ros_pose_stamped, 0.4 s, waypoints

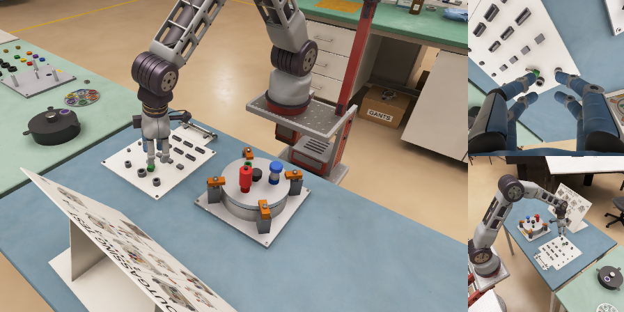R 859 -93 103, 1 -19 -98, 54 83 -15, 29, tips 18 -22 147, 18 23 147, -18 22 146, -18 -22 147. Base. Camera 1277 475 665, -62 -45 -64, -60 80 2
pose: {position: {x: 0.8595, y: -0.0929, z: 0.1026}, orientation: {x: 0.277, y: 0.956, z: -0.088, w: 0.032}}
gripper: {position: 0.0290}
thumb: {thumb_x: 0.0183, thumb_y: -0.0225, thumb_z: 0.1465}
index: {index_x: 0.0184, index_y: 0.0225, index_z: 0.1466}
middle: {middle_x: -0.0184, middle_y: 0.0219, middle_z: 0.1463}
ring: {ring_x: -0.0184, ring_y: -0.0223, ring_z: 0.1468}
base: {forward: 0.0000, left: 0.0000, turn_left: 0.000}

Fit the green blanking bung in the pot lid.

pose: {position: {x: 0.8673, y: -0.1193, z: 0.0823}, orientation: {x: -0.135, y: 0.986, z: -0.077, w: 0.067}}
gripper: {position: 0.0289}
thumb: {thumb_x: 0.0183, thumb_y: -0.0227, thumb_z: 0.1466}
index: {index_x: 0.0184, index_y: 0.0227, index_z: 0.1470}
middle: {middle_x: -0.0184, middle_y: 0.0228, middle_z: 0.1469}
ring: {ring_x: -0.0184, ring_y: -0.0225, ring_z: 0.1469}
